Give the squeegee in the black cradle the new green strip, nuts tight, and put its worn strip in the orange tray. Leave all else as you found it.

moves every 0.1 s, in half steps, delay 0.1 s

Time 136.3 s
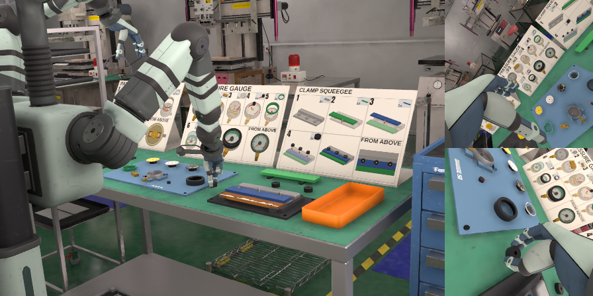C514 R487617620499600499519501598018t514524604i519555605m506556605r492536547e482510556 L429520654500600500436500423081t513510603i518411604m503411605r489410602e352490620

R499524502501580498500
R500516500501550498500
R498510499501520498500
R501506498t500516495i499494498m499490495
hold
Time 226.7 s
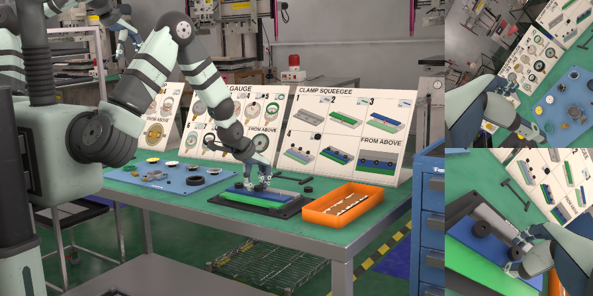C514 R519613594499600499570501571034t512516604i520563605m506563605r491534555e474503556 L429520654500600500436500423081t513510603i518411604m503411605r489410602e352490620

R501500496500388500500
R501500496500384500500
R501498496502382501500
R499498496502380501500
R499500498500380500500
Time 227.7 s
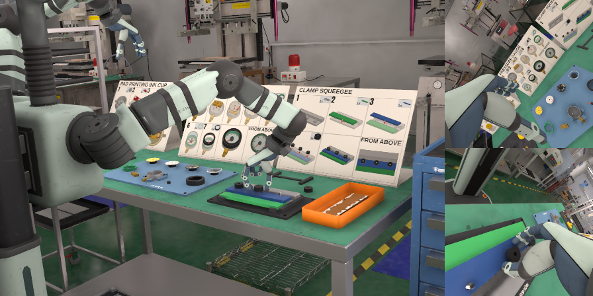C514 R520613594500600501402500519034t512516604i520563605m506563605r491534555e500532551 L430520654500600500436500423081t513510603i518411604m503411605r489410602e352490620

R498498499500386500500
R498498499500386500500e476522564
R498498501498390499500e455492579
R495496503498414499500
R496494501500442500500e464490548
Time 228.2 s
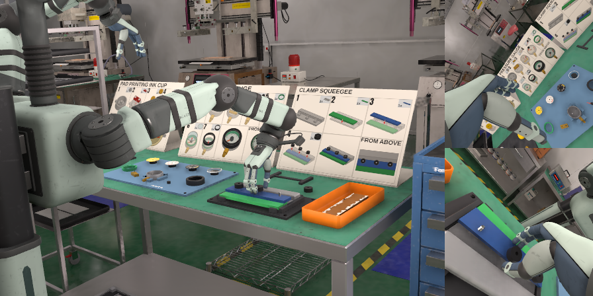C514 R520613594499600500434500425034t512516604i520563605m506563605r491534555e497542567 L430520654500600500436500423081t513510603i518411604m503411605r489410602e352490620

R499498498500454500500e463490544
R499498498501458498500
R497500497500458500500e465508542
R496498499500470500500
R496498499500486500500
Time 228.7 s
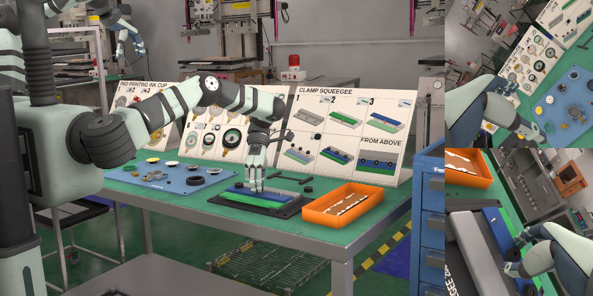C514 R520613594499600500471500404034t512516604i520563605m506563605r491534555e487541579 L429520654500600500436500423081t513510603i518411604m503411605r489410602e352490620

hold
hold
hold
hold
R497498497t501502500i500497500m500498500e495498505
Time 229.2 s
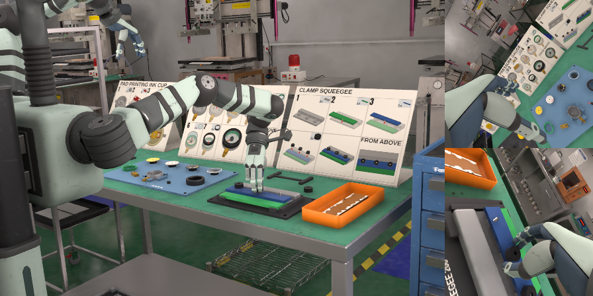C514 R520613594499600500474500403034t512516604i520563605m506563605r491534555e485541581 L429520654500600500436500423081t513510603i518411604m503411605r489410602e352490620

R497498497501502498500t501505500i500495500m500495500e492496506
Ri500494500e493494504
Rt500504500i500494500m500495500
R497498497500502500500t500504500m500495500
R499498498500504500500e501494498
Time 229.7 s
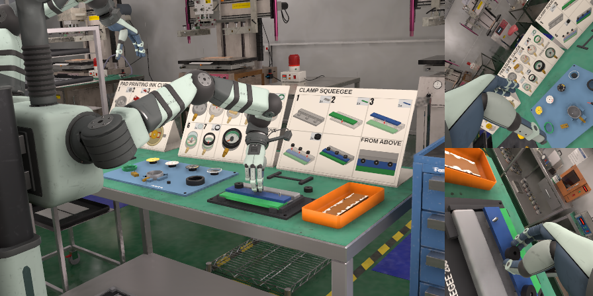C514 R520613594500600500473500404023t513520604i520556606m506557605r491534555e483540582 L429520654500600500436500423081t513510603i518411604m503411605r489410602e352490620

R499500498500514500500i500498499m500499499
R497500497500532500500t501509498i499494498m499496498r500500499
R497500497501564498500t501515495i499491497m499492496r500500498
R497500497501596498500t502517495m499492497
R497498497500610500500t502517495i499491498m500491497r500500498
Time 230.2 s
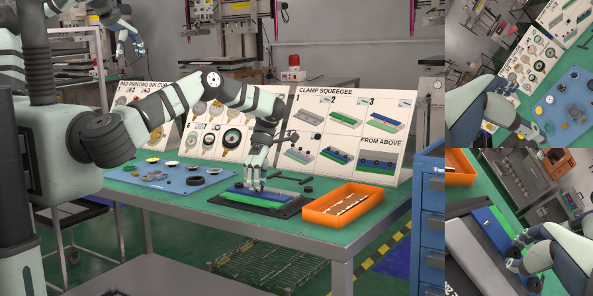C514 R520613594501600500441500420019t512523604i520554605m505555605r491534554e488537576 L429520655500600500436500423081t513510603i518411604m503411605r489410602e352490620

R495498496502614501500r500500498
R495498496500616500500r500500498
R494498498500616500500t502516495r500500498
R494498498501616498500t502513496i498494498m500494498r500500498
R496498499501616498500t502511497i498496498m500495498r500501498
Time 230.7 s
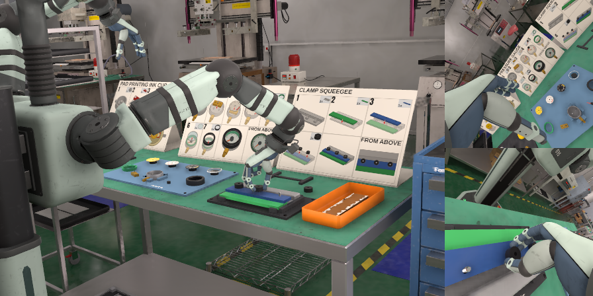C514 R520613594500600500401500515018t512523604i521552605m505555605r491534551e500532553 L430520654500600500436500423081t513510603i518411604m503411605r489410602e352490620

R496498501500616500500t503510498i499496499m500495499r500501498
R496498501500616500500t503509498r500501498
R496500501501616498500t503512497i499495499m499494498r500501498e482458424
R496500499501616498500t503511497m499495498
R496500499501618498500t503509498i499497499m500496499
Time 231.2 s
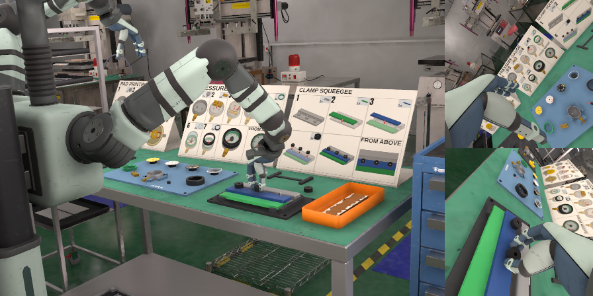C514 R519613594500600500467500594019t512522604i520552605m505555605r491536547e497519532 L430520654500600500436500423081t513510603i518411604m503411605r489410602e352490620

R498500499498616499500
R498500499498612499500t503509498m500495498
R498500499499606498500i499495499
R498500499499602498500
R498500499498596499500t503510498i499494498
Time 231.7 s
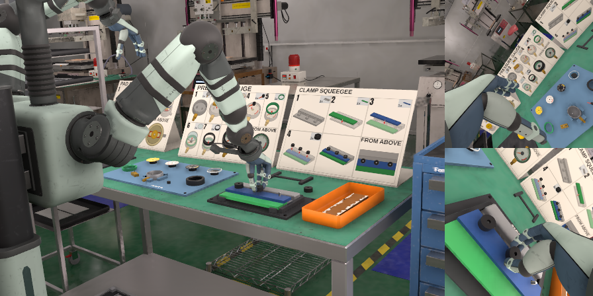C514 R520613594500600500564500577019t512523604i520554606m505556605r491536547e490510531 L430520654500600500436500423081t513510603i518411604m503411605r489410602e352490621

R498500499498594499500
R498500499499598498500t502509498
R498500499499602498500
R500498500498606499500
R501498498498614499500
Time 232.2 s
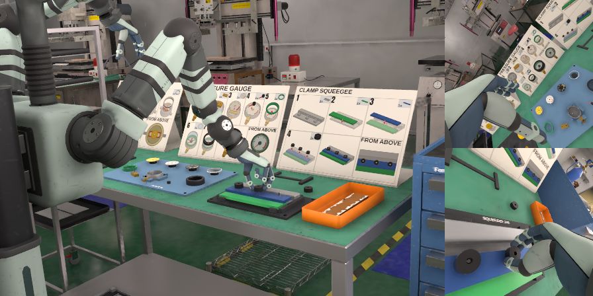C514 R520613594500600500600500497019t513523604i520554605m505556605r491536547e478507559 L429520654500600500436500423081t513510603i518411604m503411605r489410602e352490620

R501500498499616498500
R501500498499618498500
R499498498500618500500t501510497
R499498496500618500500
R499500496500616500500e504584551
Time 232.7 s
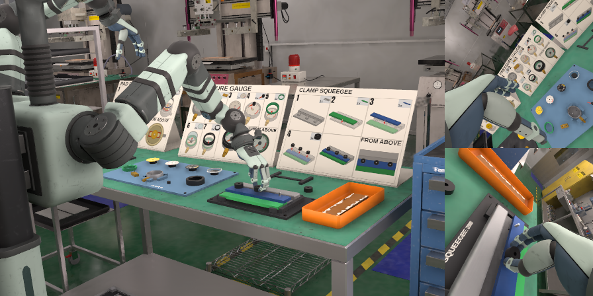C514 R521613594500600500543499410019t513522604i520553605m505555605r491536547e476521578 L429520654500600500436500423081t513510603i518411604m503411605r489410602e352490620

R497500495500616500500t501513497m500494498
R497498497500614500500t502515496i499494498m500494498e507590535
R496498499501614498500i499493498
R497498497500616500500m500493497e543544481
R497500497502612501500t502513496i499493498e562510451
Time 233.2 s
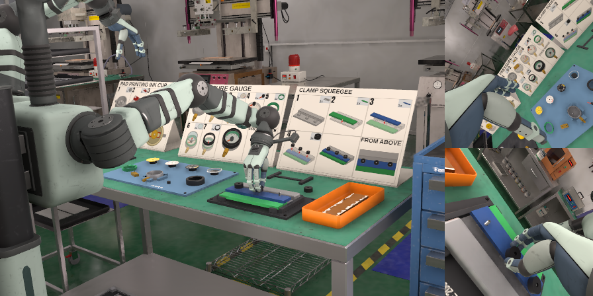C514 R521613594501600499440500420018t513523604i520553605m505556605r491536547e478542587 L429520654500600500436500423081t513510603i518411604m503411605r489410602e352490620

R497498497501578502500t502511497e548496455
Rm499493498
R498498499500506500500i499494498
hold
hold
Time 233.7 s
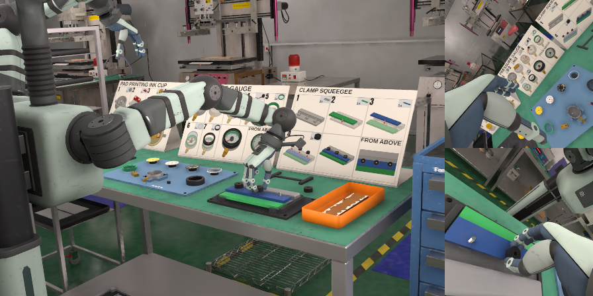C514 R520613594500600499411500455018t513523604i520553605m505555605r491536547e487543579 L429520654500600500436500423081t513510603i518411604m503411605r489410602e352490620

R499498498t501509498i499495499m500495498
Rt500504499i500498499m500498499e504496495
R499498498500498500500t500499500i500501500m500501500
R499498498500496500500
R498498499501484498500t500499500i500501500
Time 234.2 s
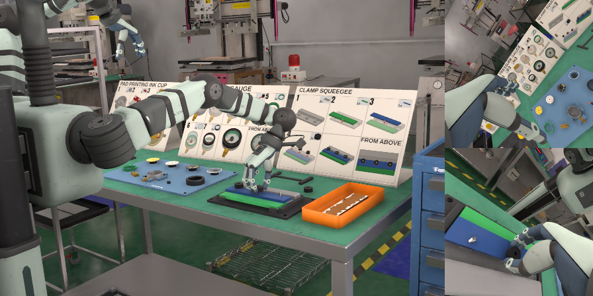C514 R520613593500600499411499454021t513522604i520555605m505557605r491536547e488542579 L429520654500600500436500423081t513510603i518411604m503411605r489410602e352490620

R500500500501466498500i500501500m500501500
R500498500500432500500t500498500i500502500m500502500
R498498499500400500500t500494500i500507500m500506500r500499502
R496498501500386500500t500495500m500506499r500499504
R496498501500384500500m500504500r500498505
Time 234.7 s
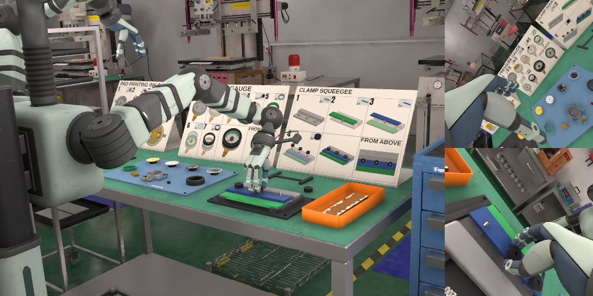C514 R521613594501600499452500412029t513518604i520560605m505561605r491535548e480537583 L430520654500600500436500423081t513510603i518411604m503411605r489410602e352490620

R498498501500382500500m500501500r500499505
R498498501500384500500r500499504
R498498499500386500500m500499500
R498498499500382500500r500500502
R496498499501384498500
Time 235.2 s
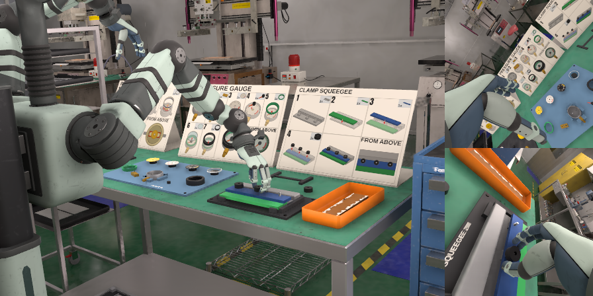C514 R521613594500600499556499417034t513516604i520563605m505563605r491534555e466520583 L429520654500600500436500423081t513510603i518411604m503411605r489410602e352490620

R496498499502384499500
R496498499502384501500
R499500498500386500500
R499500498500392500500e535472443
R499498498502398501500
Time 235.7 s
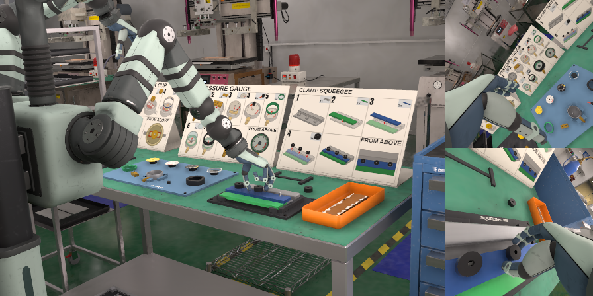C514 R520613594500600499600500509034t513516604i520563605m505563605r491534556e461507573 L429520654500600500436500423081t513510603i518411604m503411605r489410602e352490620

R499498498502402501500
R501498496502404501500
R501500496500400500500
R501498496500392500500
R501498498500386500500
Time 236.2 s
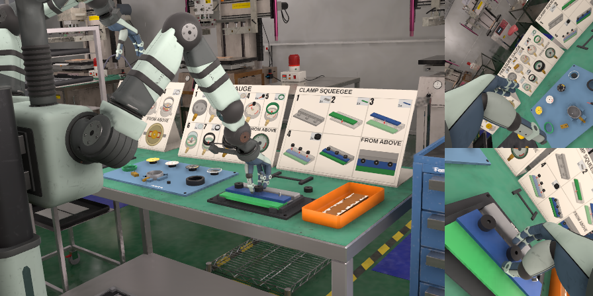C514 R519613594500600499552501585034t513516604i520563605m505563605r491534556e479504551 L429520654500600500436500423081t513510603i518411604m503411605r489410602e352490620

R501500498502382501500
R501500496502380501500
R501500496500382500500
R499498496500382500500
R499498498500384500500
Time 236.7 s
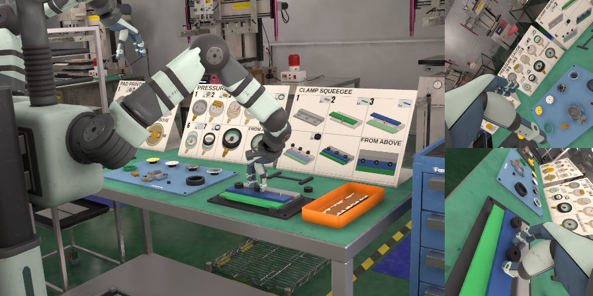C514 R520613594500600500448500586034t513516604i520563605m505563605r491534556e493517545 L430520654500600500436500423081t513510603i518411604m503411605r489410602e352490620

R499500498500384500500
R499500498498384499500
R501500498498384499500
R501498498498384499500
R501498498498386499500
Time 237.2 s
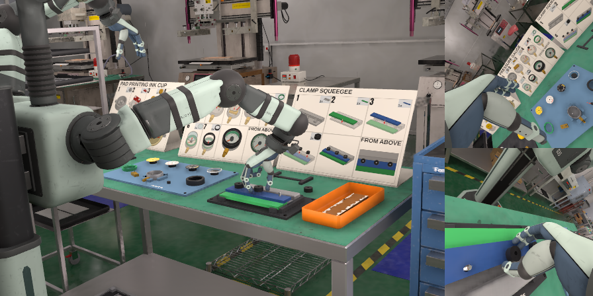C514 R520613594500600500400500493034t513516604i520563605m505563605r491534556e502538554 L430520654500600500436500423081t513510603i518411604m503411605r489410602e352490620

R498498501498384499500e473518567
R495498503500392500500e456492577
R496496501498420499500e455482564
R496496499498448499500e464488546
R499496498500458500500e468494539
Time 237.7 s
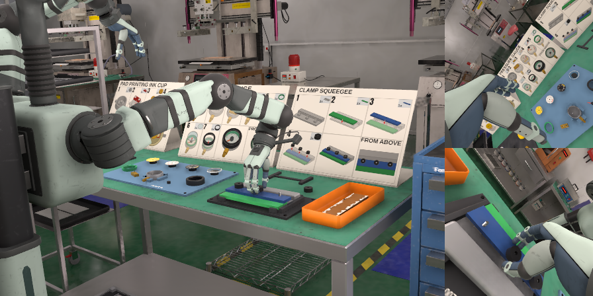C514 R520613594500600500444500417034t513516604i520563605m505563605r491534556e494542570 L429520655500600500436500423081t513510603i518411604m503411605r489410602e352490620

R499498498500458500500
R496500499500460500500e463504542
R496500499500472500500
R496496499500486500500
hold
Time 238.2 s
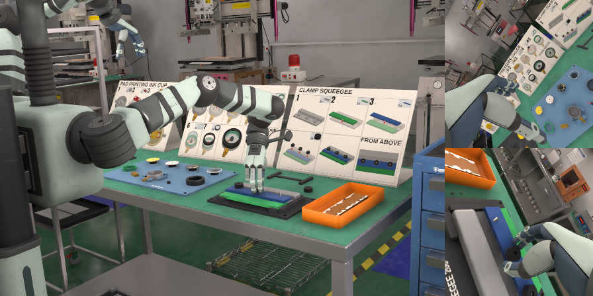C514 R520613594500600500473500404034t513516604i520563605m505563605r491534556e485541581 L429520655500600500436500423081t513510603i518411604m503411605r489410602e352490620

hold
hold
hold
Rt500501500i500498500m500498500e495498505
R497500497501502498500t500504500i500495500m500495500
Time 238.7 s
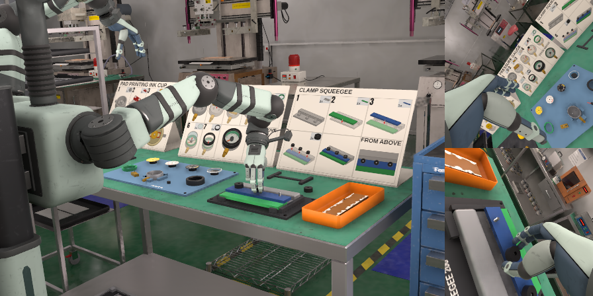C514 R521613594499600500474500403034t513516604i520562605m505563605r491534556e485541581 L429520654500600500436500423081t513510603i518411604m503411605r489410602e352490620

hold
R497500497500502500500t500504500i500495500m501495500e495496503
Rt500503500i500496500m501496500e496492501
R497498497500504500500t500503500
R499498498501514498500t500501500i499500500m500499500
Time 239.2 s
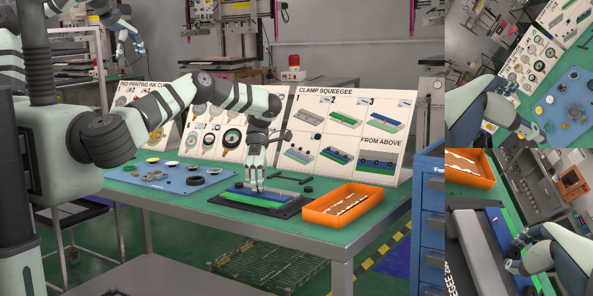C514 R520613594500600500472500404022t513521604i520555605m506557606r491534556e483540582 L429520654500600500436500423081t513510603i518411604m503411605r489410602e352490620

R499500498501532498500t500504499i499498499m499497499r500500499
R497500497500566500500t500507498i499496499m499495498r500500497
R497500497502596501500t501508498
R497498497502610501500t501510498i499495499m500494498r500500498
R495498496500614500500t501510498r500500498
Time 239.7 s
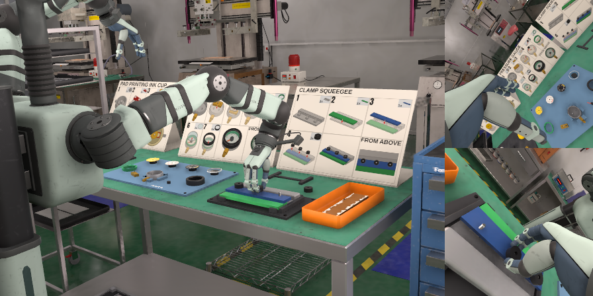C514 R520613594500600500425500434020t513522604i520554605m505556605r491534553e492537571 L430520654500600500436500423081t513510603i518411604m503411605r489410602e352490620

R494498498500616500500t501511498i499494499m500493498r500500498
R494498498501616498500t502512497m500493498r500500498
R496498499501616498500r500500498
R496498501500616500500t502511498r500501498
R496498501500616500500t502510498i500496499r500501498
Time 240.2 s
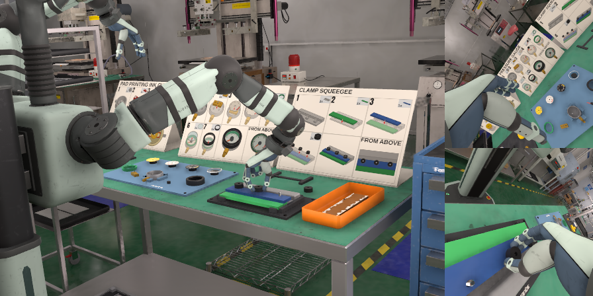C514 R520613594500600499406500535019t512523604i519553605m505555605r491534550e500529549 L429520654500600500436500423081t513510603i518411604m503411605r489410602e352490620

R496498501500616500500t501508498i500497499m500495498r500501498e487456420
R498500501501616498500
R498500501501616498500t501507498r500501499
R498498501501616498500
R498498501501616498500t502509498
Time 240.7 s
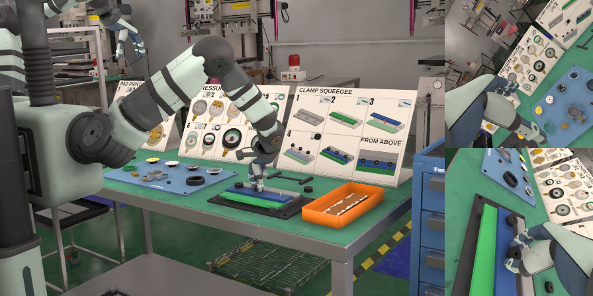C514 R519613594500600499488501599019t512522604i520553605m506556605r491536547e496518529 L429520654500600500436500423081t513510603i518411604m503411605r489410602e352490620

R498500501500612500500t503511498i499496499m499493498
R500500500500604500500t503512497i499495498
R500498500499600498500t503511497
R500500500499596498500t502509497
R499500502501594498500t501509498i499495499
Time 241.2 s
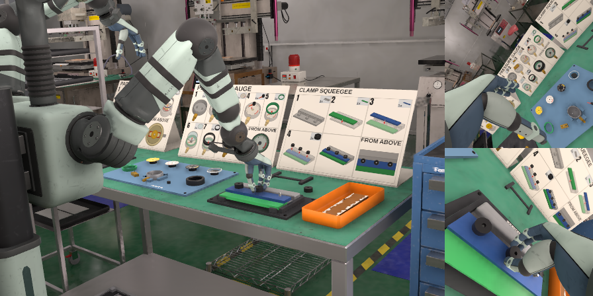C514 R520613594500600499576500565018t514524604i520554605m505556606r491536547e487508537 L430520654500600500436500423081t513510603i518411604m503411605r489410602e352490620

R500498500500598500500t500506499i499496499m500495498
R500498500500602500500t501510498i499495499m500493498
R500498500500608500500t501512497i499494498m500493497
R501498498501614498500t501511497m500492497
R501498498501618498500t501510498i499495499
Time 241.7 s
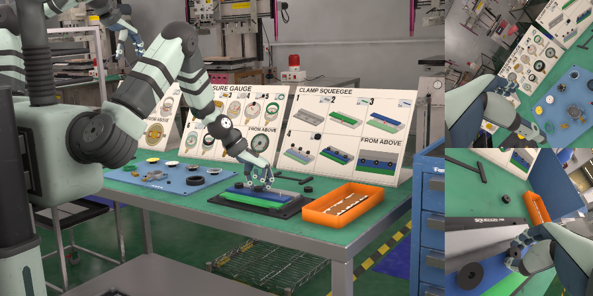C514 R520613594500600500597500476018t513523604i520553605m505555606r491536547e475509564 L429520654500600500436500423081t513510603i518411604m503411605r489410602e352490620

R501498498500618500500m500493498
R499498496500618500500t501509498
R499500496500616500500t501507498i499496499m500495498
R497500495500618500500t500506498i499497499
R497500495500616500500t500504499i500498500m500496499r500500501e503590549
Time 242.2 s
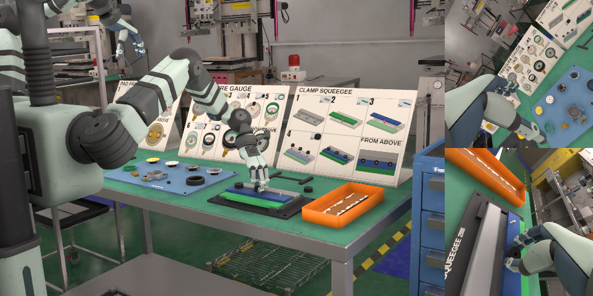C514 R521613594501600499523499403019t513522605i520553605m505555606r491536547e476525580 L429520654500600500436500423081t513510603i518411604m503411605r489410602e352490620

R497500497500616500500i500499500m500497499r500499502
R496498499500616500500t501507499i500498500m500496499e518576517
R496500499502614501500t501506499e543540481
R497500497502610501500t501504499m500496499r500500501e562510451
R497498497502578501500t501503499i499498499r500500502e548498455
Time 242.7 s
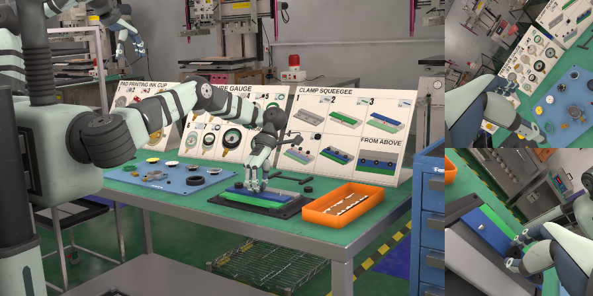C514 R521613593501600499425500434019t513523604i520553606m506556606r491535549e481544585 L429520654500600500436500423081t513510603i518411604m503411605r489410602e352490620

Rt501502500
R498498499500506500500m500497499r500499502
Rt501505499m500495498
hold
Rt500504499m500496499
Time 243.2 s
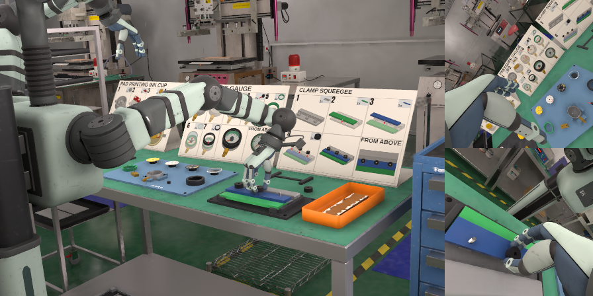C514 R520613593500600499411500455020t513522605i520554605m506556606r491534552e487543579 L429520654500600500436500423081t513510603i518411604m503411605r489410602e352490620

Rt500501500i500499500m500499500
R498498499500498500500t500499500i500501500m500501500e503498497
Re504494495
R499500498500498500500t500499500i500501500m500501500
R498500499500488500500t500498500i500501500m500501500
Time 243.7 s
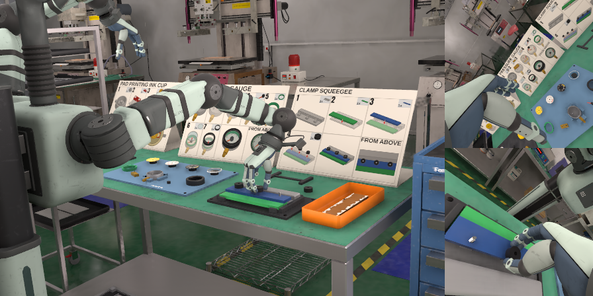C514 R520613594500600499411500454022t513521605i520555606m506557606r491534552e488542579 L429520654500600500436500423081t513510603i518411604m503411605r489410602e352490620

R498498499500472500500t500497500i500503500m500502500
R500498500501440498500t500494500i500507500m500506500
R498498501500406500500i500507500m500505499r500500502
R498498501500386500500t500497500r500500503
R498496501500384500500
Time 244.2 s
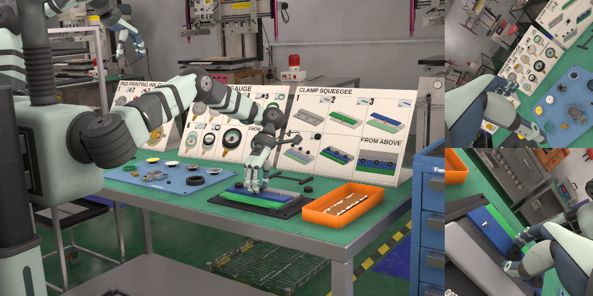C514 R521614594500600499448499415034t513516605i520562606m506563606r491534553e481538583 L430520654500600500436500423081t513510603i518411604m503411605r489410602e352490620

R496498501500384500500m499500500
R496498499501384498500
R498498499501384498500t500501500
R498498499500382500500
R498498499500384500500r500500501
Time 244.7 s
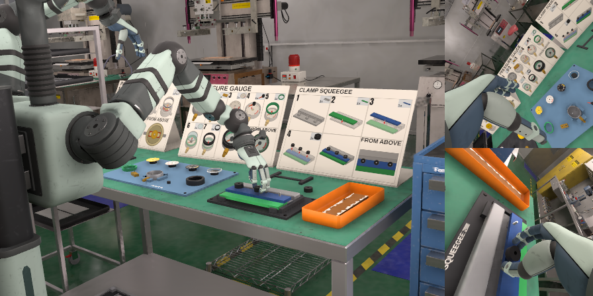C514 R521613594500600499552499415035t513516605i520563606m505563605r491534555e466521584 L429520654500600500436500423081t513510603i518411604m503411605r489410602e352490620

R496498501500384500500
R496500499500386500500
R499500498502384501500
R499498498502390501500
R499498498502398501500
